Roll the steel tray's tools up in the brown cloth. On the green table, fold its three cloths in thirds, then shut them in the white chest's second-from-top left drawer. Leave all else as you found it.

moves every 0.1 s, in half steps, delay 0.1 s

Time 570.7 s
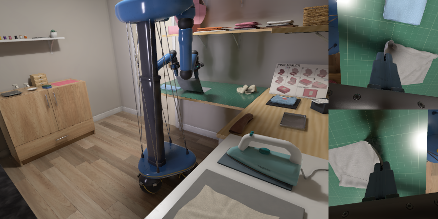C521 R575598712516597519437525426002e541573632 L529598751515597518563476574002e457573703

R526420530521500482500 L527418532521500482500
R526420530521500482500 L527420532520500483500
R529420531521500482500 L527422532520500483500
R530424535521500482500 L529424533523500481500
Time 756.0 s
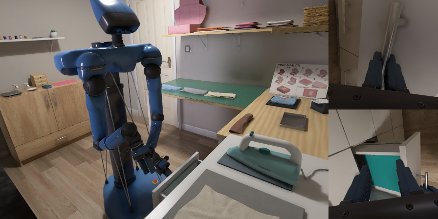C521 R476654441540585465436553556045e398645504 L505706486565553445540415466012e480645590

L488500513
hold
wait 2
L504500502 B499500500
L506500500 B498500500
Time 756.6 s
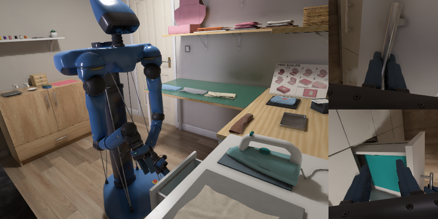C521 R476654441540585465436553556045e398645504 L502706488565553445540415466012e481645592

L507500496 B496500500
L512500492 B494500500
L515500490 B492500500
L518500490 B490500500
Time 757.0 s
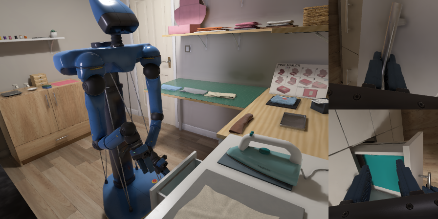C521 R474654442540585465436553556045e397645505 L502706488565553445540415466012e480645592

L519500489 B489500500
L521500487 B488500500
L521500484 B487500500
L524500482 B485500500
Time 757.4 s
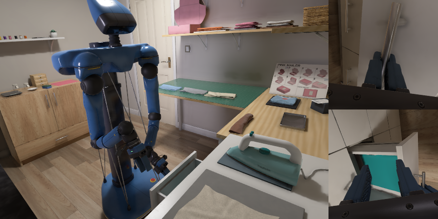C521 R470654446540585465436553556045e392645510 L502706488564553445540415466012e473645594

L524500482 B485500500
L525500483 B484500500
L525500483 B484500500
L525500483 B484500500
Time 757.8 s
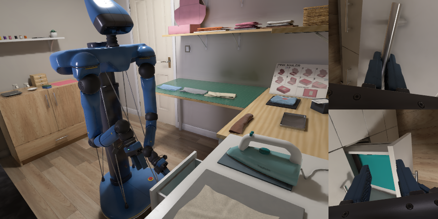C521 R464654451540585465436553556045e387645514 L502706488564553445540415466012e467645594

L525500483 B485500500
L524500482 B485500500
L522500483 B485500500
L521500484 B486500500
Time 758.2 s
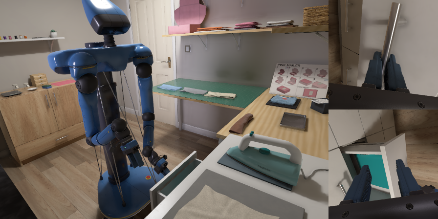C521 R459654455540585465436553556045e382645519 L502706488564553444540415466012e462646594

L521500487 B487500499
L519500489 B488500500
L516500488 B489500500
L513500491 B491500500
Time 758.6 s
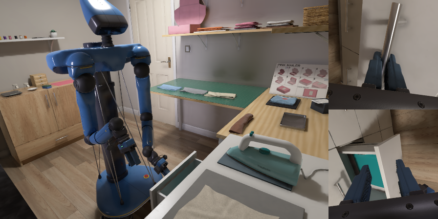C521 R455654458540585465436553556045e379645521 L502706488564553444540415466012e459646594

L510500494 B492500500
L509500495 B494500500
L506500498 B496500500
L503500500
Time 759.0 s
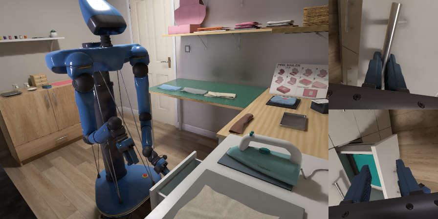C521 R453654461540585465436553556045e376645524 L502706488564553444540415466012e456646594

hold
hold
L494500505500500500500
L488500510
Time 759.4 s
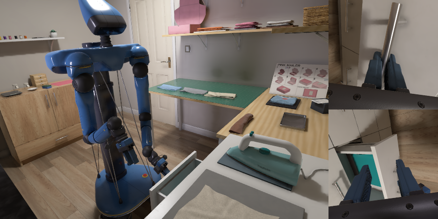C521 R453654461540585465436553556045e376645524 L502706488564553444540415466012e456646594

L483500514
L483500514
L489500509
hold
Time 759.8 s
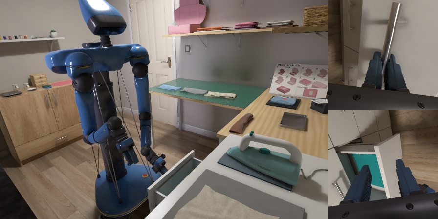C521 R453654461540585465436553556045e376645524 L499706491564553444540415466012e456646597

hold
L494500505
L488500510
L483500514
L485500513
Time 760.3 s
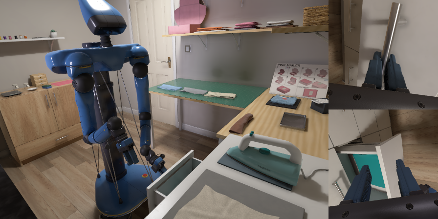C521 R453654461540585465436553556045e376645524 L497706492564553445540415466012e455646599

hold
L498500504
hold
hold
L492500507
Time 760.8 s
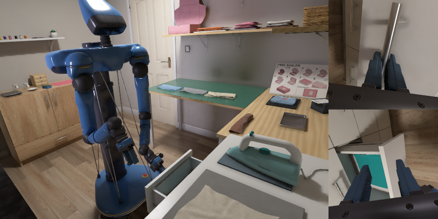C521 R453654461540585465436553556045e376645524 L496706493564553445540415466012e455646600

L488500510
L485500513
L488500513
L492500509
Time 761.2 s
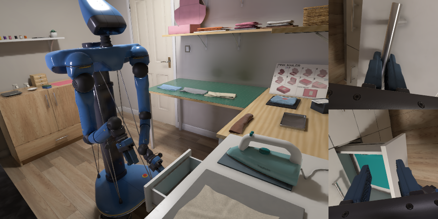C521 R453654461540585465436553556045e376645524 L494706495564553445540415466012e455646602

hold
hold
L492500509
L486500515
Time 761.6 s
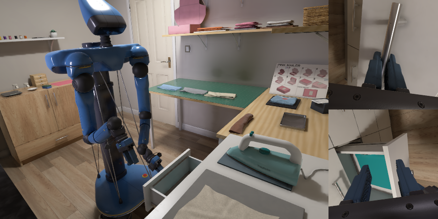C521 R453654461540585465436553556045e376645524 L493706496564553445540415466012e456646602

L489500512
hold
L500500503
hold
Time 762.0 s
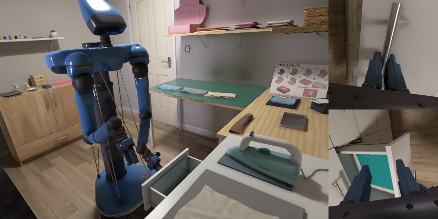C521 R453654461540585465436553556045e376645524 L491706497564553445540415466012e456645604

L498500504
L492500509
L486500515
L489500512
hold
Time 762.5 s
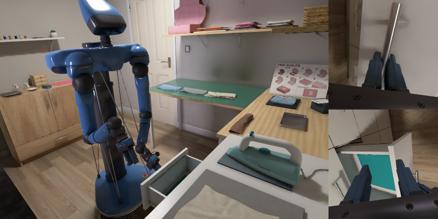C521 R453654461540585465436553556045e376645524 L489706499564553445540415466012e456645605

L500500503
hold
L498500504
L492500509
L486500515
L488500513
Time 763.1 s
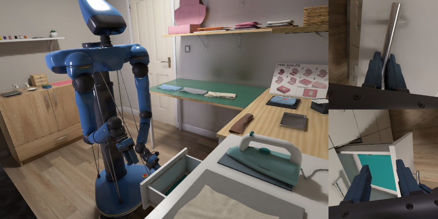C521 R453654461540585465436553556045e376645524 L488706500564553445540415466012e456645606

hold
hold
hold
L501500502500500500522
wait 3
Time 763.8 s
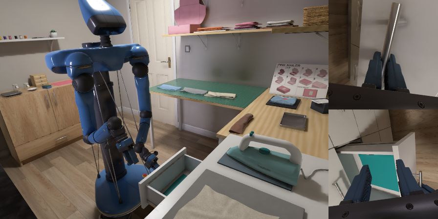C521 R453654461540585465436553556045e376645524 L487706501564553445540415466012e456645607

hold
hold
hold
hold
L495492507
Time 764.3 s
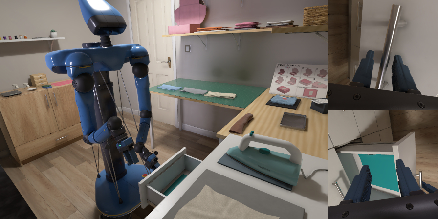C521 R453654461540585465436553556045e376645524 L487707501564553445540415466034e456645607

L487482519
L484474527
L487470530
L495464531503500503500
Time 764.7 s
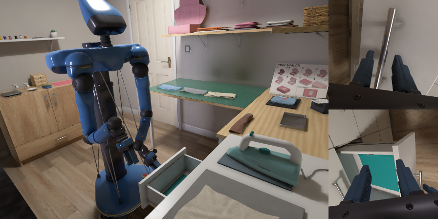C521 R453654461540585465436553556045e376645524 L485703505564553445540415466034e457645612

L508458533508500509500
L520452535510500512500
L526448536512500514500
L529446536512500514500
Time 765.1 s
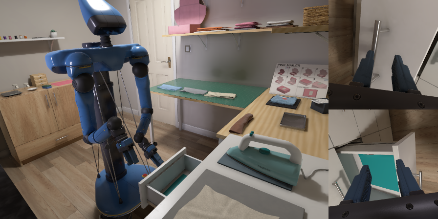C521 R453654461540585465436553556045e376645524 L486694512561559447545419462034e458643621

L530446535513500512500
L533444532513500512500
L538440528512500514500
L542438524512500514503
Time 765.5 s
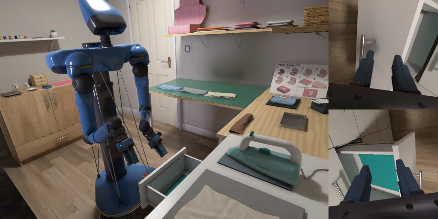C521 R453654461540585465436553556045e376645524 L492682520554570453553429454034e453641627

L544436520512500511500
L544436520512500511505
L545436522512498514500
L545436522512498514503
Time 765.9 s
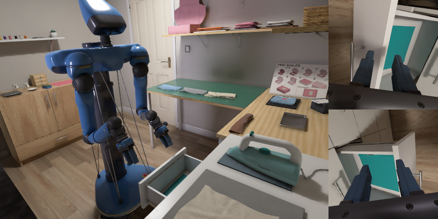C521 R453654461540585465436553556045e376645524 L502668525546579460560439448037e447642621

L544436520513500512500
L534450515511500509500
L517476507
hold
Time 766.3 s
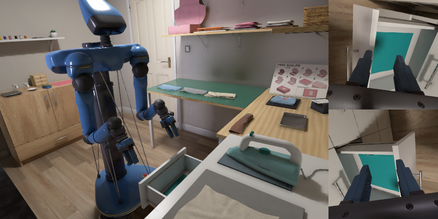C521 R453654461540585465436553556045e376645524 L511655529538586467565449444040e450645606

hold
hold
R500492500e500492500 L500494500e502492499
R500480500e500480500 L501480502e502480499
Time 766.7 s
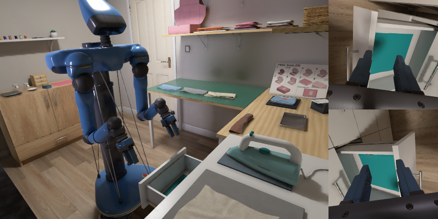C521 R453654461540585465436553556045e376645524 L511654530538586467565450444040e451645605

R500466500e500466500 L500466500e502466499
R500454500e503460497 L500456500e502460496
R500448500e505460496 L500448500e505460493
R500454500e503460497 L500454500e503460495
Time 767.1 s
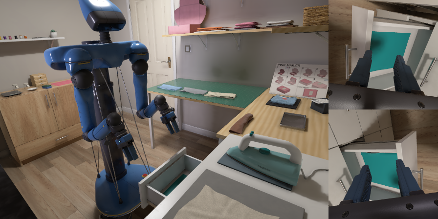C521 R453645461540585465436553556045e377636523 L511645530538586467565449444040e451637604

R500460500e500460500 L500460500501500502500e502460499
R500460500e500460500 L498460501e502460499
R498460501e500460500 L500458500e500460500
R498460501e498460501 L500460500e498460501
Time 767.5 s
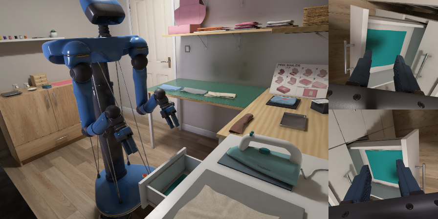C521 R453636461540585465436553556045e377627523 L511636530538587468566450443040e452628604

R500460500e500460500 L500460500e498460501
R500460500e500460500 L500460500e498460501
R500462500e498460501 L500462500e498460501
R500464500e498460501 L500464500e497460503
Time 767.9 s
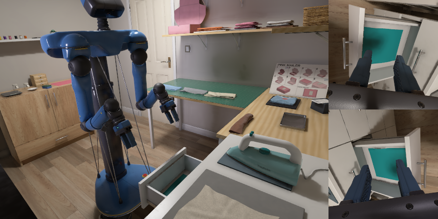C521 R453628461540585465436553556045e377621523 L511628530538587468566450444040e452621604

R500470500e495458504 L500468500e495460507
R500482500e494468505 L500482500e494468508
hold
hold
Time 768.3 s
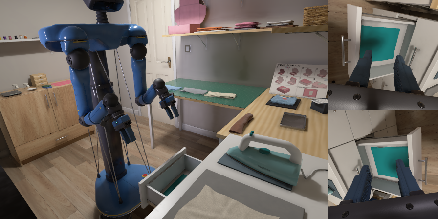C521 R453622461540585465436553556045e376612524 L511622529538587468566450443040e451613605

R500498500
hold
hold
B500501502
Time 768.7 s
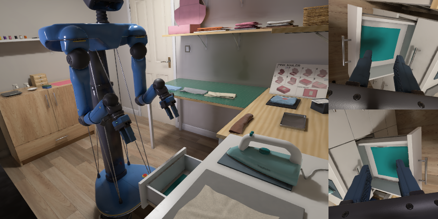C521 R453622461540585465436553556045e376612524 L511622529538587468566450443040e451613605

B502503508
B504506517
B507510528
L504500502 B509515537
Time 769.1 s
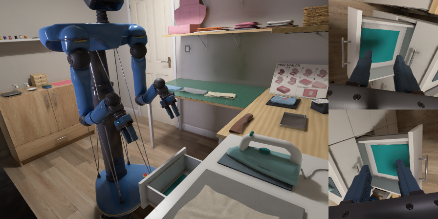C521 R457622462541585466435553554045e378612524 L513622533539587469567450445040e451613607

B512518545
B513521553
B515523560
B516525566
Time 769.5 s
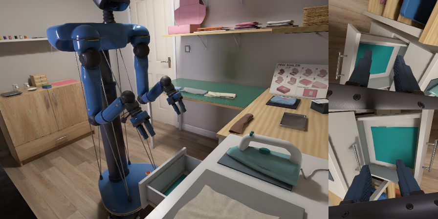C521 R484622475546585473427553543045e399612524 L528622554543587475575450457040e456613618

B516527571
B517529575
B518530578
B518531579
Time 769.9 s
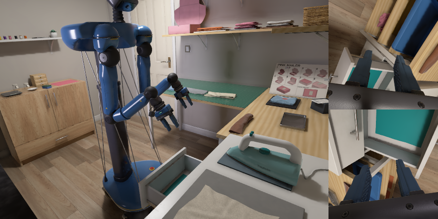C521 R516622500550585484419553526045e423612528 L543622586548587485583450474040e457613634

B518531579
B518530577
B518529575
B517528572
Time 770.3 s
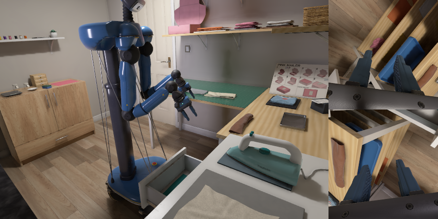C521 R545622535553585496415553505045e448612540 L549622625550587497587450495040e455613650

B516526567
B514523561
B513520554
B511518546
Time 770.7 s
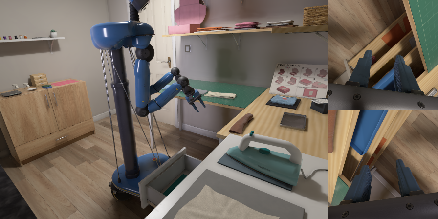C521 R562622568552585507416553488045e464612553 L548622657549587507586450512040e451613662

B509515538
B507511529
B505507520
B503503510
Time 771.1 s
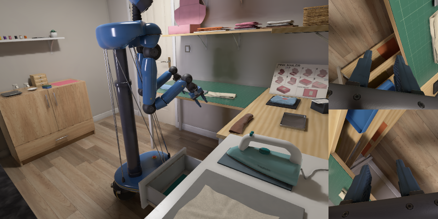C521 R567622587551585512418553479045e471612560 L544622674548587512584450522040e448613668

B503501505
B506500509
B512500519
B519501529
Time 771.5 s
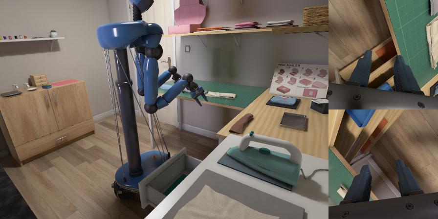C521 R569621591551585514418553477045e476612562 L544621677548587514583450524040e448613669

B526503537
B531503544
B534503551
B536504556
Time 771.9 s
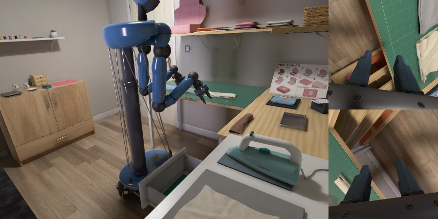C521 R580621607549585519421553469045e489612567 L546622690546587519580450532040e452613672

B539504559
B540504561
B541504563
B540505562
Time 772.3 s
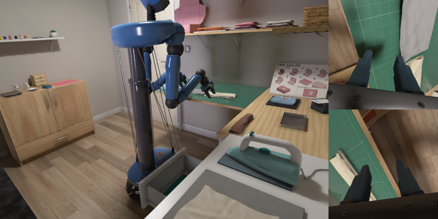C521 R596622641544585529429553453045e517612586 L546622716541587528572450548040e458613679

B539504559
B537504555
B533503550
B529502544
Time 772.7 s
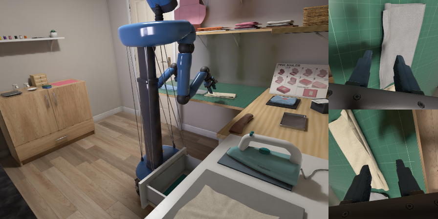C521 R604622670539585535437553443045e532612600 L542622736536587534564450559040e460613684

B524502537
B518501529
B512501519
B506500509
